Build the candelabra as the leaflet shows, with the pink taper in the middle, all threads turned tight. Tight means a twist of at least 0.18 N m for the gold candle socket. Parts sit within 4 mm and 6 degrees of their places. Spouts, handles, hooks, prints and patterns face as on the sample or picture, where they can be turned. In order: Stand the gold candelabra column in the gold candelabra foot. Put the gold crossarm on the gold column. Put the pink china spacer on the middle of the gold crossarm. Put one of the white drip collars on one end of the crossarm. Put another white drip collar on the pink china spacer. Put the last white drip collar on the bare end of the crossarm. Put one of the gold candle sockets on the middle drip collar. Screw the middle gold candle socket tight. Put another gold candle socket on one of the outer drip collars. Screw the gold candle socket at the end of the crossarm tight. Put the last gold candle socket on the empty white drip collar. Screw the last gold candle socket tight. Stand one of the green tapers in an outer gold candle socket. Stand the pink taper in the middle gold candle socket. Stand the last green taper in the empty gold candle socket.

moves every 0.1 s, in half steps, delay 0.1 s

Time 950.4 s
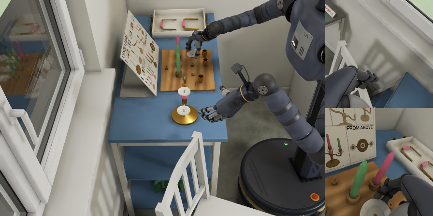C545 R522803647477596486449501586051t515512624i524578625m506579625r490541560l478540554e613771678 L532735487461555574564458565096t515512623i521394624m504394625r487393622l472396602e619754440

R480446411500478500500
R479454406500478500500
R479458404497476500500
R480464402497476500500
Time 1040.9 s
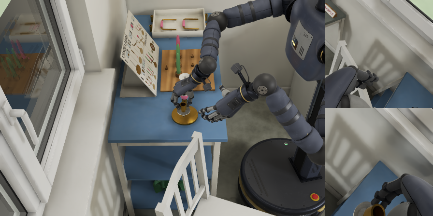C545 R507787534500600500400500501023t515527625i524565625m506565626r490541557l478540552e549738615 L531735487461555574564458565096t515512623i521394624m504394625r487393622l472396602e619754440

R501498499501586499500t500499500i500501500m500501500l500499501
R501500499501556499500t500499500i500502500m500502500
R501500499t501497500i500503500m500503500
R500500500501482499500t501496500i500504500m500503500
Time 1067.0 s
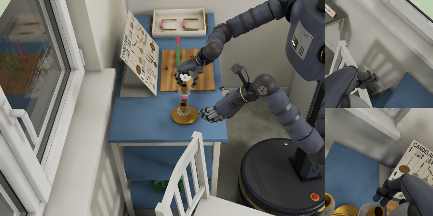C545 R512775557500600500407500537041t515519625i524575626m506575625r490540566l479539559e556755621 L531735486461554574564458565096t515512623i521394624m504394625r487393622l472396602e619754440

R523498603501484499500
R525500602501484499500
R526504600500484500500e545494615
R526508600500484500500e555486616
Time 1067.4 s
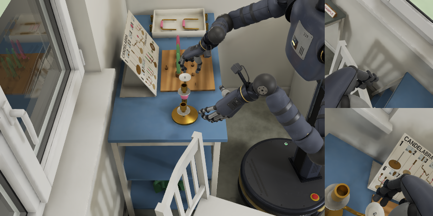C545 R518775580500600500403500525041t515519625i524575626m506575625r490540566l479539559e563758645 L531735487461554574564458565096t515512623i521394624m504394625r487393622l472396602e619754440

R525512602500484497500e565480614
R524516599500482497500
R524520599500482500500
R524524599500484500500
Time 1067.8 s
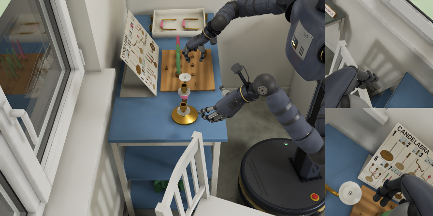C545 R524777602500600500401500512041t515519625i524575626m506575625r490540566l479539559e577753670 L531735487461554574564458565096t515512623i521394624m504394625r487393622l472396602e619754440

R524530599500484500500
R524532596500484500500
R523534595500484500500
R523536592500484500500
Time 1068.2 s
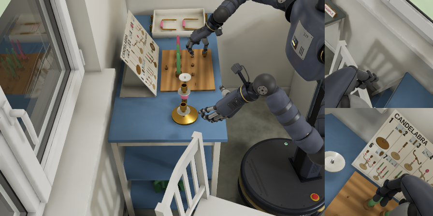C545 R529784623500600500400500500041t515519625i524575626m506575625r490540566l479539559e598738691 L531735487461554574564458565096t515512623i521394624m504394625r487393622l472396602e619754440

R523540592500484500500
R523542592499484501500
R523542592499484501500
R523542592500484500500
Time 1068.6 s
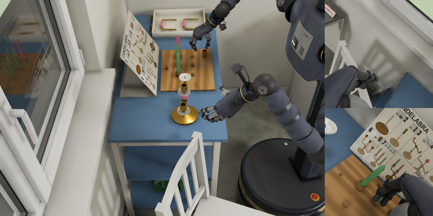C545 R534792643500600500401500488041t515519625i524575626m506575625r490540566l479539559e611712698 L531735487461554574564458565096t515512623i521394624m504394625r487393622l472396602e619754440

R523542592500484500500
R522544589500484500500
R520548577500484500500
R515554559499486501500
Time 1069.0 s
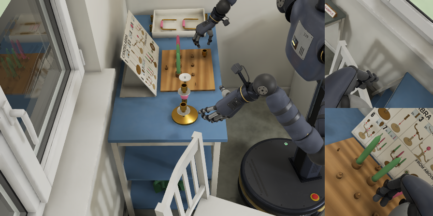C545 R539802663500600501403500476041t515519625i524575626m506575625r490540566l479539559e614699697 L531735487461554574564458565096t515512623i521394624m504394625r487393622l472396602e619754440

R508552534499490501500
R502542510
R500524500
hold
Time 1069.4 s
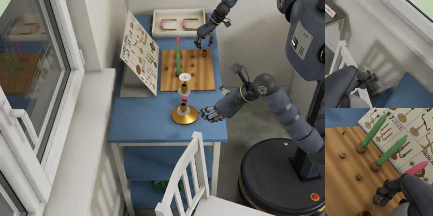C545 R541812672500600500405499468041t515519625i524575626m506575625r490540566l479539559e612704698 L531735487461555574564458565096t515512623i521394624m504394625r487393622l472396602e619754440

hold
hold
hold
hold
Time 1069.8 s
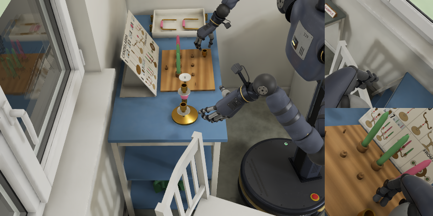C545 R541813672499600500405500469041t515519625i524575626m506575625r490540566l479539559e612705698 L531735487461555574564458565096t515512623i521394624m504394625r487393622l472396602e619754440

R500500500
Re504504501
hold
Re510508504
hold
